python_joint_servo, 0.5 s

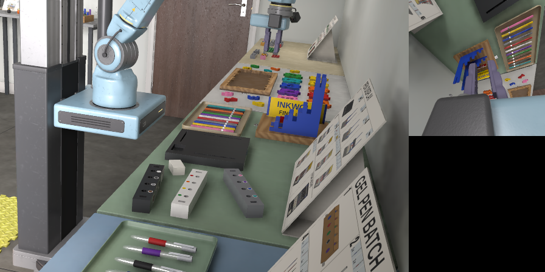R joints 12 26 -1 81 -25 87 65, 579 -122 297, -1 0 -100, -97 24 1, 18. Torso joints 471. Base. Camera 667 -1573 494, -17 93 -31, 97 21 9
arm.servo_j([0.217, 0.457, -0.019, 1.416, -0.439, 1.516, 1.133])
arm.gripper.move(0.018)
torso.move(0.471)
base.move(0.000, 0.000, 0.000)

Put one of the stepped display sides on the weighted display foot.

arm.servo_j([0.051, 0.637, -0.131, 1.162, -0.410, 1.617, 1.820])
